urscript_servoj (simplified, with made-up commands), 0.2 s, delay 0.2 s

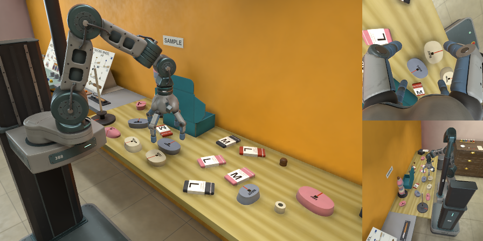R joints -16 -50 11 119 0 50 -125, 355 340 140, -1 -1 -100, -98 -19 1, 133, tips 0 -76 158, 76 0 157, 0 76 157, -76 0 157. Torso joints 577. Base. Camera 1041 -274 634, -63 64 -44, 72 70 -1
servoj([-0.2737, -0.8657, 0.1934, 2.0786, -0.0031, 0.8803, -2.1874])
rq_move(43)
set_thumb([0.000, -0.076, 0.158])
set_index([0.076, 0.000, 0.157])
set_middle([0.000, 0.076, 0.157])
set_ring([-0.076, 0.000, 0.157])
set_torso([0.577])
set_base([0.000, 0.000, 0.0000])

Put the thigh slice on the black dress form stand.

servoj([-0.3211, -0.8705, 0.4417, 1.9751, -0.0002, 0.7244, -2.4582])
set_thumb([0.000, -0.076, 0.157])
